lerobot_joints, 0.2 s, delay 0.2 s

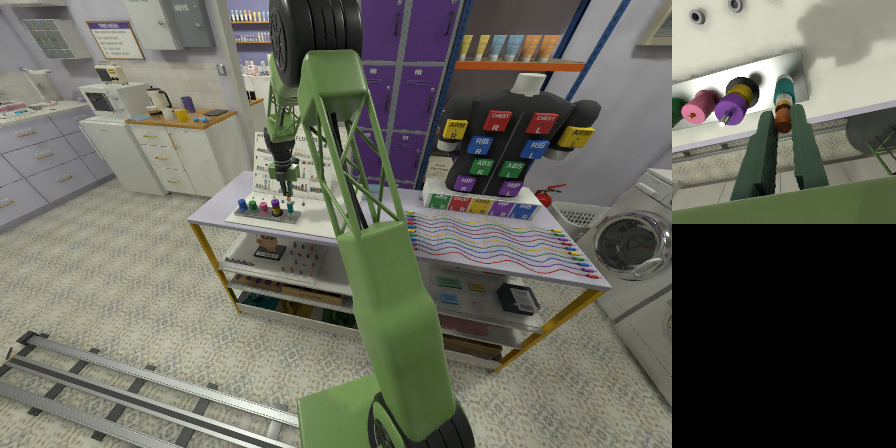R joints -11 34 97 0 48 39, 849 150 977, 0 0 -100, -47 -88 0, 15. Torso joints 564. Base. Head -16 40. Camera 22 172 1495, 74 -21 -64, -27 -96 0
{"j1.pos": -10.7, "j2.pos": 34.3, "j3.pos": 97.2, "j4.pos": 0.0, "j5.pos": 48.3, "j6.pos": 38.9, "grip.pos": 14, "t1.pos": 563.9, "forward.pos": 0.0, "left.pos": 0.0, "turn_left.pos": 0.0, "pan.pos": -15.6, "tilt.pos": 39.9}

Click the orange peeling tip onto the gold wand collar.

{"j1.pos": -10.8, "j2.pos": 34.4, "j3.pos": 97.4, "j4.pos": 0.0, "j5.pos": 47.9, "j6.pos": 38.9, "grip.pos": 8, "t1.pos": 563.8, "forward.pos": -0.1, "left.pos": -0.1, "turn_left.pos": 0.0, "pan.pos": -15.7, "tilt.pos": 39.9}
